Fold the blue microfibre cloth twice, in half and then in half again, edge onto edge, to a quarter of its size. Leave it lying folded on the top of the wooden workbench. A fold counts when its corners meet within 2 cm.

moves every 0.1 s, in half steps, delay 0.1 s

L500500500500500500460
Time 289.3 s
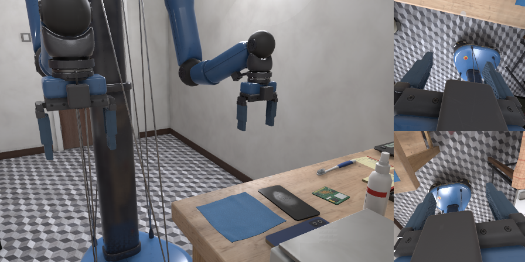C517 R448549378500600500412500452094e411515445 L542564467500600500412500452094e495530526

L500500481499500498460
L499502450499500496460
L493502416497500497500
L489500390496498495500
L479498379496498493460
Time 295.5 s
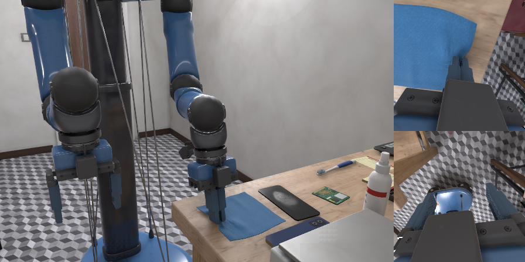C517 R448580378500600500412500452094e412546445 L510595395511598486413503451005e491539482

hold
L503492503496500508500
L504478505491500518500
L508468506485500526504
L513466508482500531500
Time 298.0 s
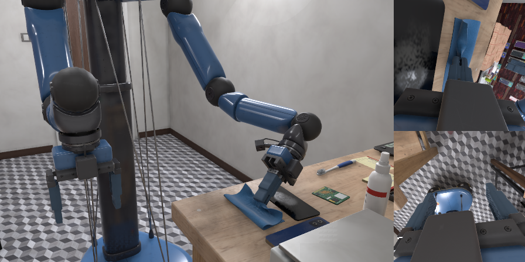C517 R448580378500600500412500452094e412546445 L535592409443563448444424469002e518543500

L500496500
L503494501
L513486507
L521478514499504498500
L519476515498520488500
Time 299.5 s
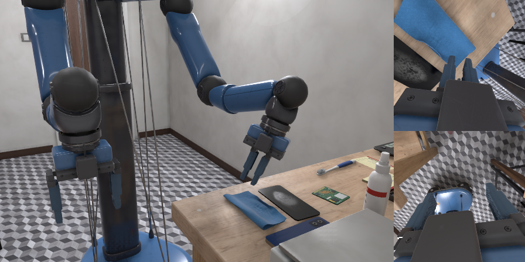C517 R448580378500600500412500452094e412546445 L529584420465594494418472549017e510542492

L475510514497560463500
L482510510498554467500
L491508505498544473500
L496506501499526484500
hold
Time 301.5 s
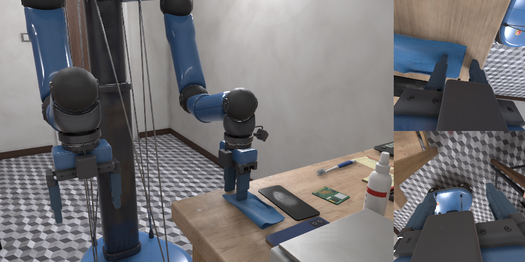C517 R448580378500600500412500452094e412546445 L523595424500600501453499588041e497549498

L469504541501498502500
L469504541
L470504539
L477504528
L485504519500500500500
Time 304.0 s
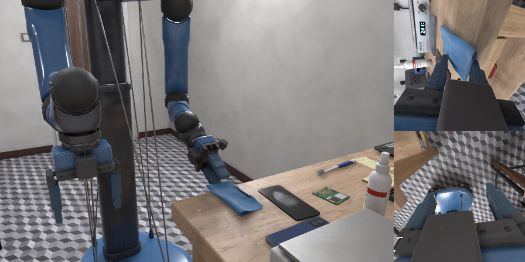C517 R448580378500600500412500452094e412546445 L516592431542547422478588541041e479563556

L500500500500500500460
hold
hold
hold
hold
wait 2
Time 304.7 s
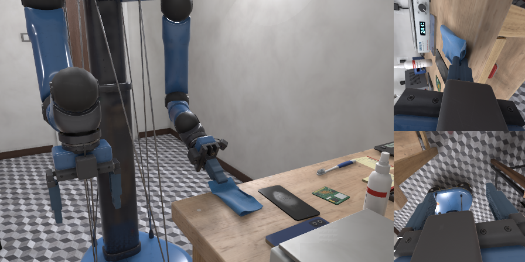C517 R448580378500600500412500452094e412546445 L516592431542547422478588541002e479563556

hold
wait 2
L489502499508488506500
L478504496516476510500
L472504492522466516500
L467504489526458521500
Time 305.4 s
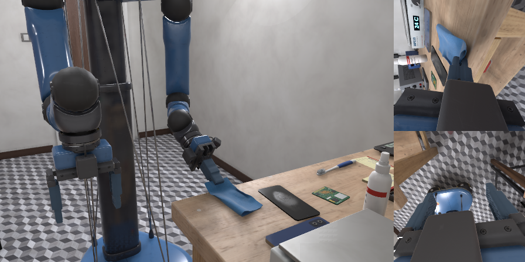C517 R448580378500600500412500452094e412546445 L513592431548555431468584544002e480563553

L464502484526456523500
L465500482525456526500
L468500479522456529500
L471502475520456531500
L477502474518456532500
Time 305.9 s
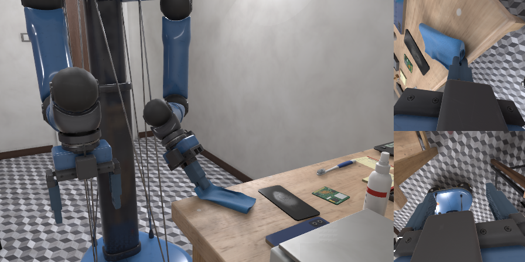C517 R448580378500600500412500452094e412546445 L504593426553578468432562540002e479562526

L478502471515454533500
L482502470511456534500
L485502467506456534500
L491502465504456534500
L493502464501456535500
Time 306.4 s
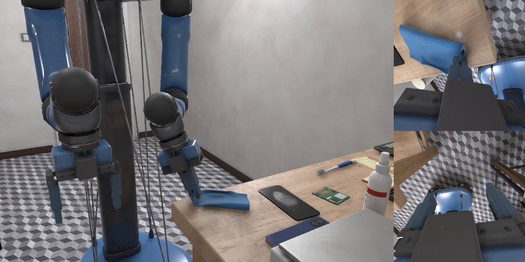C517 R448580378500600500412500452094e412546445 L499594417533594496406533510002e480553500

L497502465496456535500
L502502466496458533500
L506502471494464529500
L505502477495472523500
L503500489495484512500
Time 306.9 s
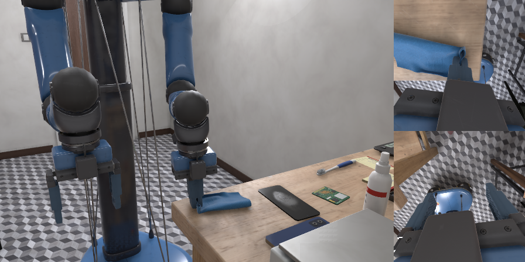C517 R448580378500600500412500452094e412546445 L499594409503600501404504473002e487544487

hold
hold
hold
L500490500497500509500
L503478501494500521500
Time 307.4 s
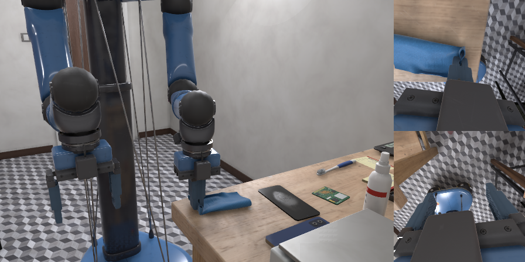C517 R447580378500600500412500452094e412546445 L499594408499600500405499468002e488543487

L512470505490500528500
L517468507489500531500
L522468510489500533500
L526470511490500535500
L533474513490500535500
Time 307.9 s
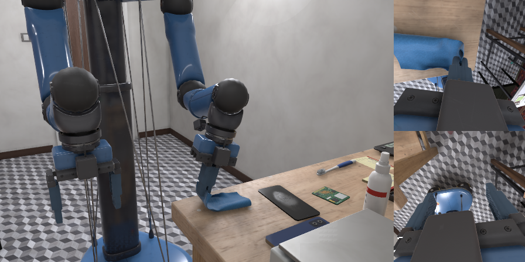C517 R448580378500600500412500452094e412546445 L503586409472596490409470470002e496544490

L540478515489500533500
L548486519489500533500
L552494519489500533500
L553504521489500531500
L550514520488500529500
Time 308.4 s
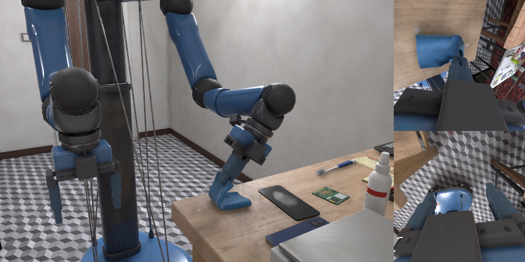C517 R448580378500600500412500452094e411546445 L515582414444581481424441474002e508543493

L545530517490500528500
L538540513493500523500
L524540509495500516500
L510534505497500509500
L503518503
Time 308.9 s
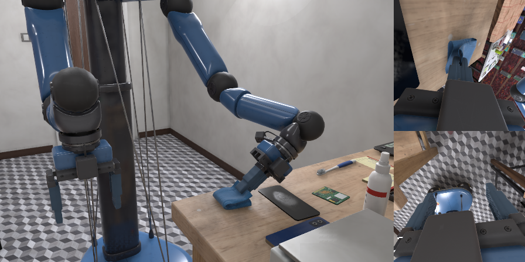C517 R448580378500600500412500452094e412546445 L525591417428565476439424479002e519538494

L500504500
hold
hold
L500498500500500500514
L500496500
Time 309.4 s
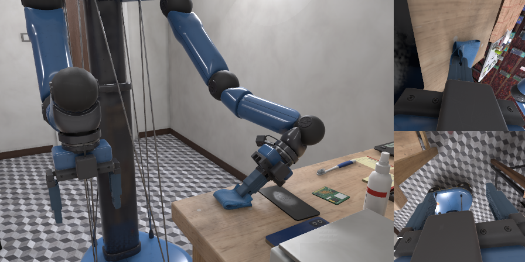C517 R448580378500600500412500452094e412546445 L526593417427564476439424479002e520537493

L500494500
L500494500
L500494500
L501494502
L510486505
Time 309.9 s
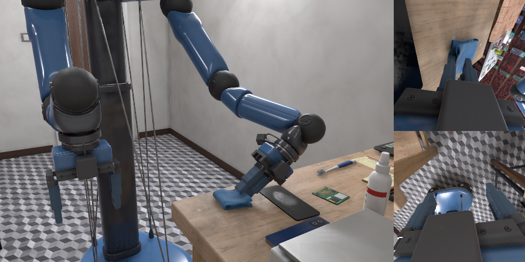C517 R448580378500600500412500452094e412546445 L526591417427564476439424480016e520537493

L521476508
L533462511
L538448513
L540434515
L538428513
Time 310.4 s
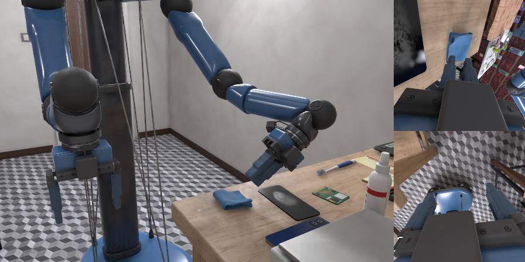C517 R448580378500600500412500452094e412546445 L533581420427564476439423479016e523536494

L523452507
hold
L498500501
hold
L501498502497500499540
L499486503487500493540
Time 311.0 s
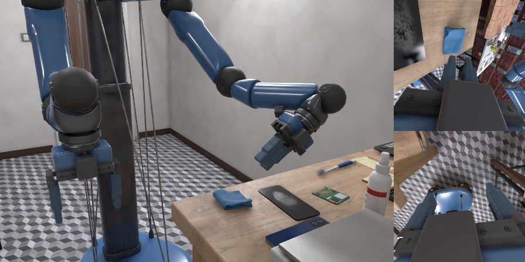C517 R448580378500600500412500452094e412546445 L537573421427564476439424479016e526534494

L497472505475500487540
L493460513468500485540
L490454520468500485540
L486458523470500484540
L486464523471500486540
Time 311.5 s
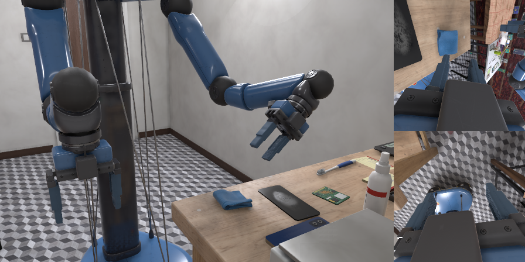C517 R448580378500600500412500452094e412546445 L536565424435565461430428496043e520544503

L492480515482500491536
hold
L499498498
L499500498
hold
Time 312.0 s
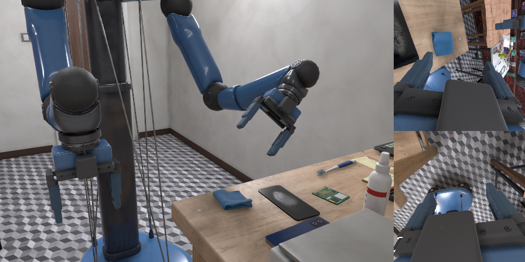C517 R448580378500600500412500452094e412546445 L534561427440564452425434505094e516549508

hold
hold
hold
hold
hold
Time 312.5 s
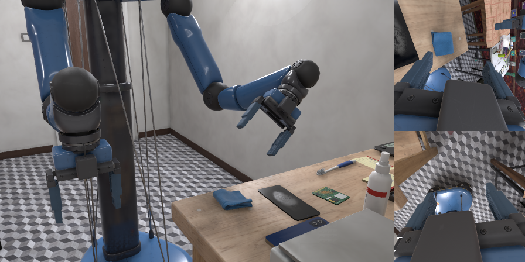C517 R448580378500600500412500452094e412546445 L534561427440564453426433505094e516549508

hold
hold
hold
hold
hold
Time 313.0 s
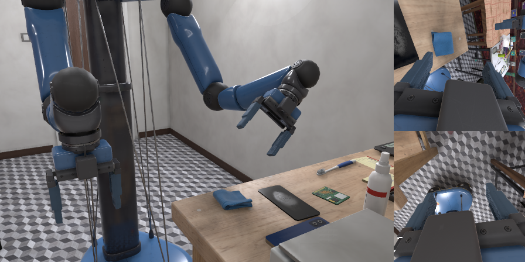C517 R448580378500600500412500452094e412546445 L534561427440564453426433505094e516549508

hold
hold
hold
hold
hold
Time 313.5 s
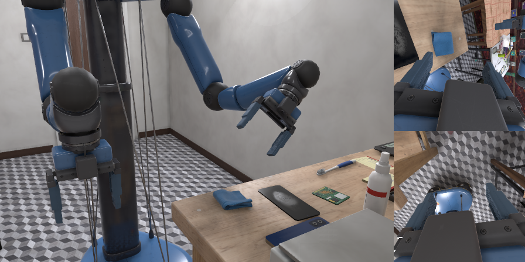C517 R448580378500600500412500452094e412546445 L534561427440564453426433505094e516549508

done
